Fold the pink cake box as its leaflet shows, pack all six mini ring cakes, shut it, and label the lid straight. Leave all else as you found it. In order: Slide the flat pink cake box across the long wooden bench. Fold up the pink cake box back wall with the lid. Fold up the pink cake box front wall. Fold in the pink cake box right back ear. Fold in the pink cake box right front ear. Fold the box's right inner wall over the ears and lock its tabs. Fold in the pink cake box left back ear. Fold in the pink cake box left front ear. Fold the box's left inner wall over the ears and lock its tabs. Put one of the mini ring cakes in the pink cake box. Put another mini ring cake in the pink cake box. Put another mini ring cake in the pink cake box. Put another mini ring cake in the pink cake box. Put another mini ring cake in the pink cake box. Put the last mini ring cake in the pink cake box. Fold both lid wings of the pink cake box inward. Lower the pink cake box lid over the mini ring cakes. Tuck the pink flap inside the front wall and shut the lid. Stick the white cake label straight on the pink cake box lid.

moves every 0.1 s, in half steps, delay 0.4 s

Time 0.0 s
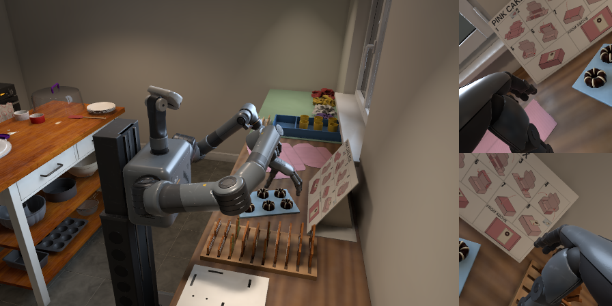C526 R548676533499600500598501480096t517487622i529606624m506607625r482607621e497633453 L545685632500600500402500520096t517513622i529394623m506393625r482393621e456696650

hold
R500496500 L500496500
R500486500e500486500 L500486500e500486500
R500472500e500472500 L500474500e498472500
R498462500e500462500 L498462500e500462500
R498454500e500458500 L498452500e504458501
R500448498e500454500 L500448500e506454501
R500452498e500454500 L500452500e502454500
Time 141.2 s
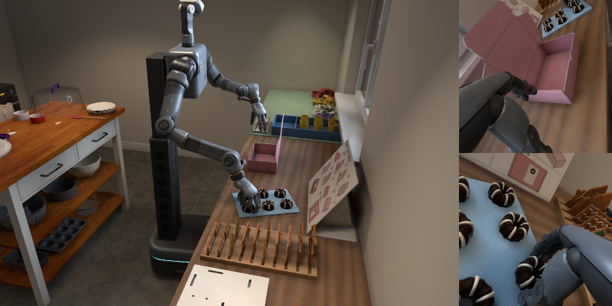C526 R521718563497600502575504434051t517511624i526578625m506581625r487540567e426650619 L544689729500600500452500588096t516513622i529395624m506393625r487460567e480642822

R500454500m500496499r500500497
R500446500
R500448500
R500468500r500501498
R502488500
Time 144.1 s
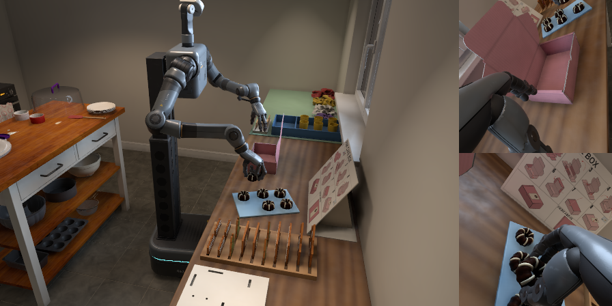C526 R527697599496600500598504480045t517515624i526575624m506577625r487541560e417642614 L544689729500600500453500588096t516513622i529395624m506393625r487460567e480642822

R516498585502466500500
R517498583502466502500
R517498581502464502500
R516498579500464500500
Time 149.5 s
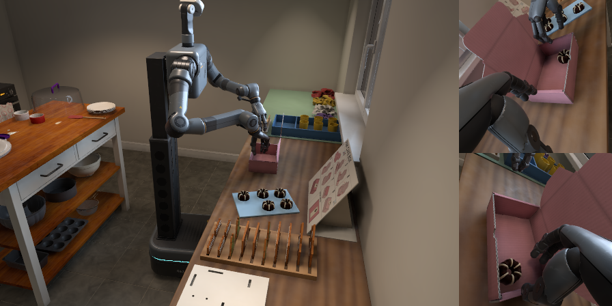C526 R537696652496600496577505563053t517515623i527584625m506584624r487540565e438640607 L544689729500600500452500588096t516513622i529395624m506393625r487460567e480642822

R492500394
R492500394
R495500390
R495502392500498500500
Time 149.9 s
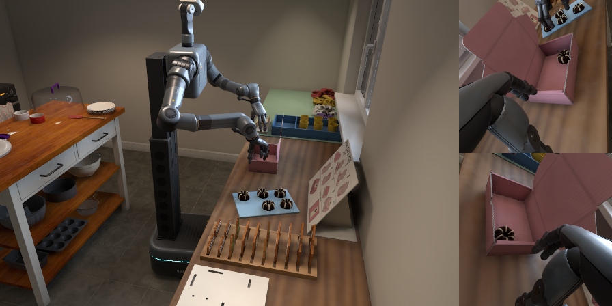C526 R533695628496600497578505563074t517502624i528592625m506592625r487540567e432630600 L544689729500600500453500588096t516513622i529395624m506393625r487460567e480642822

R495500392
R495500392500502500500
R494502394500504502500
R499502403500512500500
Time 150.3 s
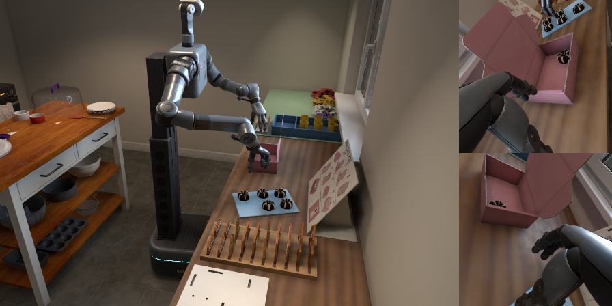C526 R532696605496600497577505563074t517502624i528592625m506592625r487540567e432625598 L544689729500600500453500588096t516513622i529395624m506393625r487460567e480642822

R503500419500526498500
R505500440500534500500
R505500456500538500500
R507500469500538498500
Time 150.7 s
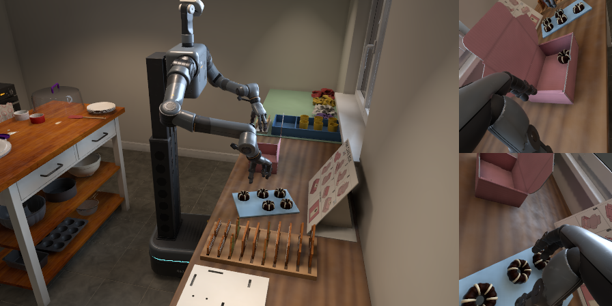C526 R532696582496600498580504560074t517502624i528592625m506592625r487540567e437625597 L544689729500600500452500588096t516513622i529395624m506393625r487460567e480642822

R507500477500536498500
R506500481500536498500
R506502483500538498500
R505502485501538496500
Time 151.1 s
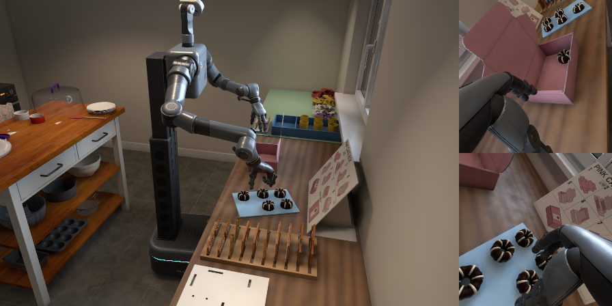C526 R533696571496600500593503536074t517502624i528592625m506592625r487540567e437625597 L544689729500600500452500588096t516513622i529395624m506393625r487460567e480642822

R507500487501536496500
R507500487502536498500
R506500489502536498500
R506500491500536498500
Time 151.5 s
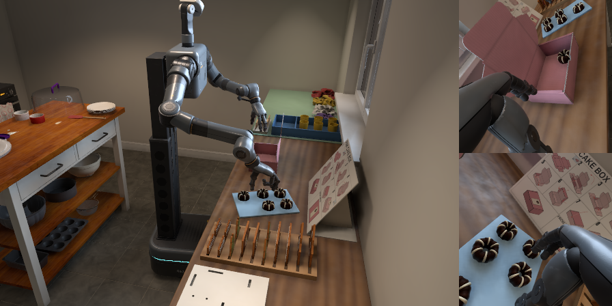C526 R535697567498600502600502508074t517502624i528592625m506592625r487540567e434626598 L544689729500600500453500588096t516513622i529395624m506393625r487460567e480642822

R506500493500538498500
R504502493502538498500
R504502493502538498500
R506502493500538498500
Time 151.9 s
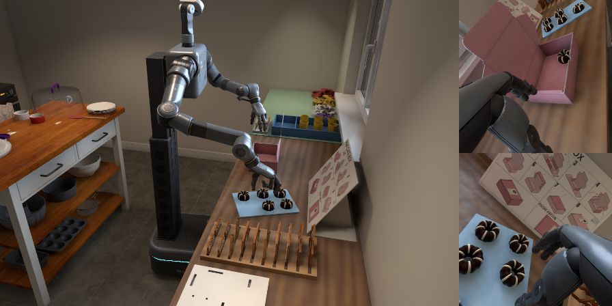C526 R537696564500600504598501481074t517502624i528592625m506592625r487540567e432628599 L544689729500600500453500588096t516513622i529395624m506393625r487460567e480642822

R505502495500536498500
R505500495500536498500
R505500495500538498500
R505500497500530498500
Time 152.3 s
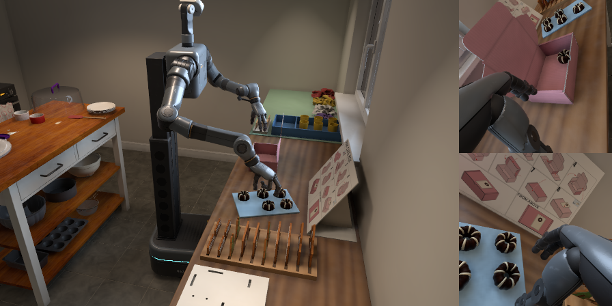C526 R538697563502600505588500453074t517502624i528592625m506592625r487540567e432634603 L544689729500600500453500588096t516513622i529395624m506393625r487460567e480642822

hold
R500500498
hold
R500500500
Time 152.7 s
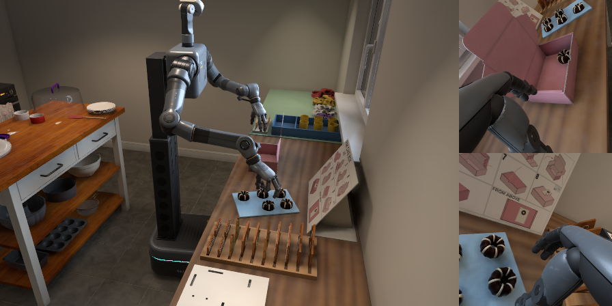C526 R539697562505600505573500432074t517502624i528592625m506592625r487540567e434640607 L544689729500600500453500588096t516513622i529395624m506393625r487460567e480642822

hold
hold
hold
hold
hold
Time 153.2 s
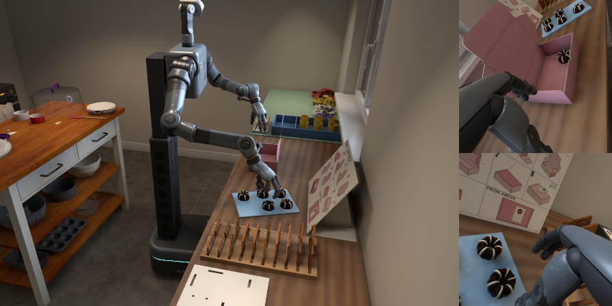C526 R539697562505600505573500432074t517502624i528592625m506592625r487540567e434640607 L544689729500600500453500588096t516513622i529395624m506393625r487460567e480642822

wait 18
R512534513
R521566525t500502500i500498500m500498500
R520572523t500503500
R513564515t500501500
R505558507t500503500i500498500m500499500
R500548502t499500500i500499500
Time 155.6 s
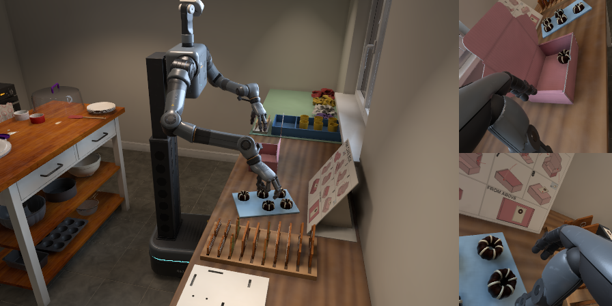C526 R541702564505600505573500432074t517502624i528592625m506592625r487540567e437643609 L544689729500600500453500588096t516513622i529395624m506393625r487460567e480642822

R498528500
Rt500499500
hold
Rt500502500i500497500m500497500
